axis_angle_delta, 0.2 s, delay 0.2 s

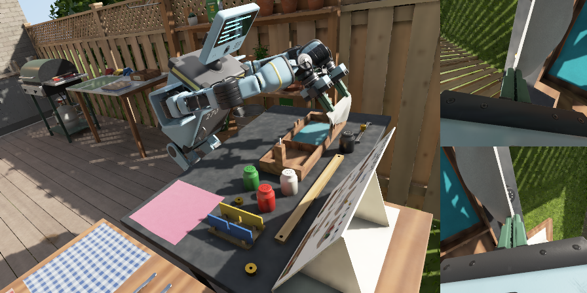R 681 19 984, 57 0 -82, 82 0 57, 2. L 683 194 981, 57 1 -82, -82 -1 -57, 2. Base. Camera 1031 -992 1425, -61 64 -47, 77 62 -17

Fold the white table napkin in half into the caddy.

right position: -0.4 -0.2 -3.2; rotation: -0.34 -0.53 -0.78 0.2; gripper: 0.1
left position: -0.6 0.0 -3.3; rotation: -0.08 -0.91 -0.41 0.3; gripper: 0.4
